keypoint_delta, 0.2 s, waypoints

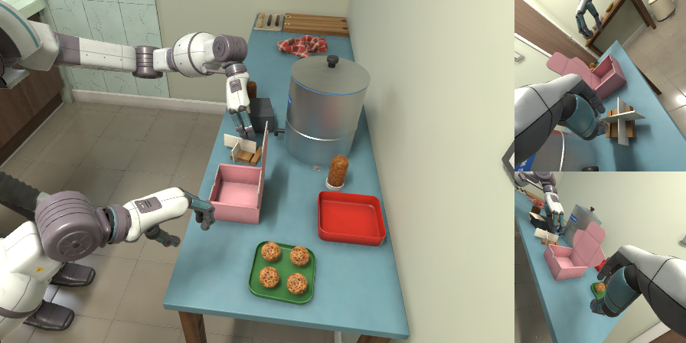R -127 602 464, 31 93 21, 77 -38 51, 48, tips 21 24 153, 30 92 154, 6 93 154. L -11 664 908, 31 95 -10, -7 12 99, 20, tips 21 -38 153, 30 -78 154, 6 -78 155. Base. Camera 759, 2 68 73, 100 -4 0

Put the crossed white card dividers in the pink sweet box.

R500500500503498502496502498t500500500m500500500 L501499502488504507502501500t500500500i500500500m500500500 B500500500
